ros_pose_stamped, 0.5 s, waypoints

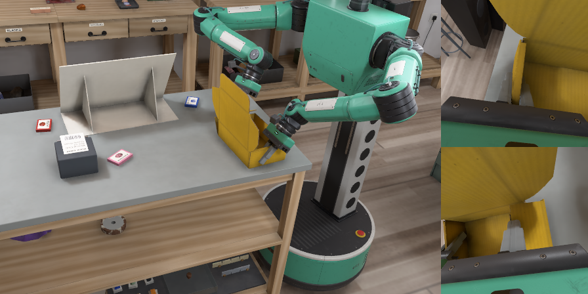R 527 -79 972, 55 10 -83, -13 -97 -20, 0. L 558 126 887, 62 -9 -78, -14 -99 0, 9. Base. Camera 1503 1097 1823, -51 -65 -56, -81 58 7
right_pose: {position: {x: 0.5265, y: -0.0795, z: 0.9725}, orientation: {x: -0.953, y: 0.093, z: -0.279, w: 0.079}}
right_gripper: {position: 0.0000}
left_pose: {position: {x: 0.5576, y: 0.1264, z: 0.8869}, orientation: {x: 0.942, y: -0.067, z: 0.329, w: 0.024}}
left_gripper: {position: 0.0089}
base: {forward: 0.0000, left: 0.0000, turn_left: 0.000}

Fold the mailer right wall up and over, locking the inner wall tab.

right_pose: {position: {x: 0.5293, y: -0.0719, z: 0.9690}, orientation: {x: -0.949, y: 0.088, z: -0.297, w: 0.051}}
right_gripper: {position: 0.0003}
left_pose: {position: {x: 0.5585, y: 0.1261, z: 0.8835}, orientation: {x: 0.937, y: -0.065, z: 0.342, w: 0.025}}
left_gripper: {position: 0.0000}
base: {forward: 0.0000, left: 0.0001, turn_left: 0.000}
